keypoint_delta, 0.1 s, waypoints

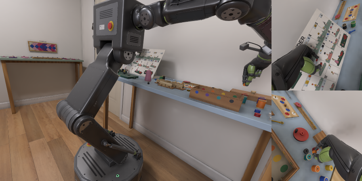R 590 93 635, 1 100 0, 36 0 93, 2, tips 15 35 124, 16 59 125, 7 45 63, -10 42 57, -22 41 52. L 16 9 1317, 0 100 1, -99 0 -11, 13, tips 15 -27 124, 15 -67 125, 6 -44 74, -10 -41 66, -21 -40 60. Base. Camera 1005, 3 28 96, 100 -9 0

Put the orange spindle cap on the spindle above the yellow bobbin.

R417494585503501504494501497t502513496i502488496m500500500r500500500l500501499 L501500500504500501495500500i500500500m500500500r500500499l500500499 B500499500
